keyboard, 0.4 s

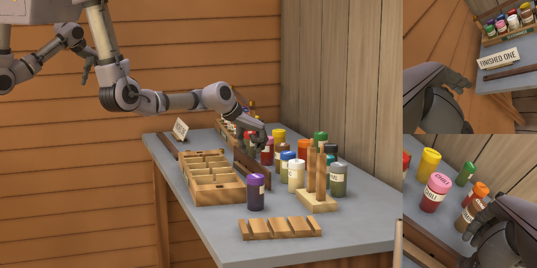R 144 498 1787, 5 100 5, 94 -7 32, 23, tips 15 28 124, 22 66 125, 5 66 125, -11 40 66, -27 38 60. L -402 321 2189, 0 100 0, -72 0 -69, 96, tips 15 12 123, 26 -105 124, 5 -106 125, -16 -106 122, -40 -102 103. Base. Camera 588, -1 24 97, 100 3 0

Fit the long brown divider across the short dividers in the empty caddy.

R> f32 x13 thumb 0 7 0 index -2 -8 0 middle 0 -8 0
